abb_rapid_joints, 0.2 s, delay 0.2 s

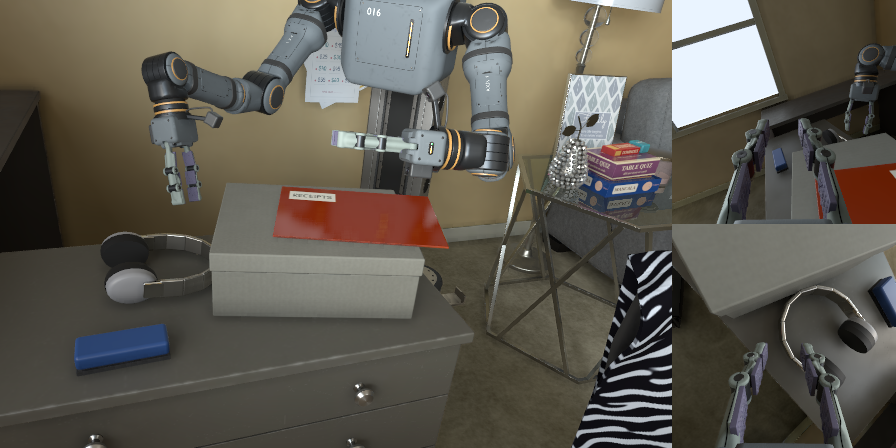R joints 47 4 65 24 -98 -94, 669 -175 776, 21 34 -92, 96 9 26, 42. L joints 33 19 78 99 -61 -84, 688 156 963, 56 -83 6, -78 -55 -28, 37. Torso joints 556. Camera 1383 452 1210, -82 -35 -46, -43 90 9
T_ROB_R: MoveAbsJ [46.5,4.5,65.1,24.0,-98.4,-94.3], vmax, fine, tool0;
T_ROB_R: g_MoveTo 41.7;
T_ROB_L: MoveAbsJ [32.9,19.0,78.2,98.9,-60.7,-83.9], vmax, fine, tool0;
T_ROB_L: g_MoveTo 36.7;
Set_torso [556.1];

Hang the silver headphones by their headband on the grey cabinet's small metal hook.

T_ROB_R: MoveAbsJ [46.4,4.6,65.2,24.0,-98.4,-94.4], vmax, fine, tool0;
T_ROB_L: MoveAbsJ [33.4,19.2,78.8,98.6,-60.7,-82.7], vmax, fine, tool0;
Set_torso [547.7];
